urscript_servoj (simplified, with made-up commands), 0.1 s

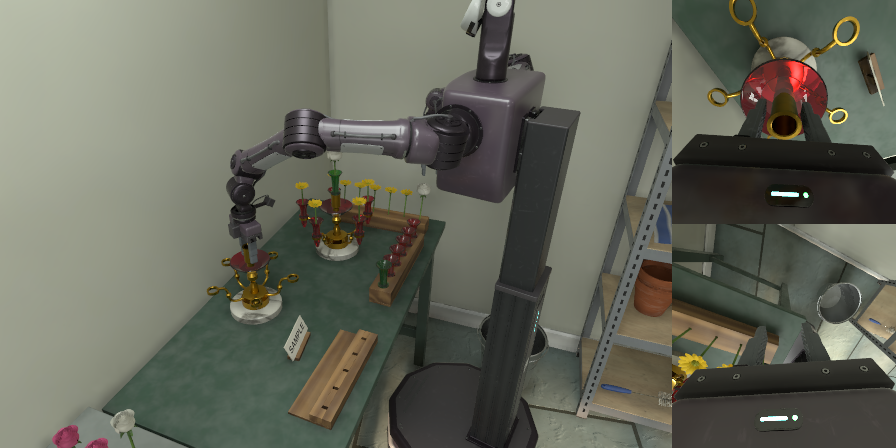R joints 100 84 -123 103 -67 -4 -21, 373 -446 191, 0 0 -100, -78 -62 0, 44. L joints 100 37 -137 66 -54 23 -168, 578 366 198, 0 1 -100, -94 35 0, 44. Torso joints 852. Base. Camera -299 1187 984, 49 -71 -51, -83 -56 -3
right: servoj([1.7391, 1.4687, -2.1502, 1.8055, -1.1639, -0.0773, -0.3579])
right: rq_move(153)
left: servoj([1.7496, 0.6456, -2.3960, 1.1456, -0.9496, 0.4022, -2.9246])
left: rq_move(153)
set_torso([0.852])
set_base([0.000, 0.000, 0.0000])

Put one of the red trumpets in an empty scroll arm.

right: servoj([1.7394, 1.4697, -2.1501, 1.8062, -1.1640, -0.0777, -0.3582])
left: servoj([1.8156, 0.6628, -2.3958, 1.1878, -0.9972, 0.4108, -2.9281])
left: rq_move(111)
set_base([0.000, 0.000, 0.0004])
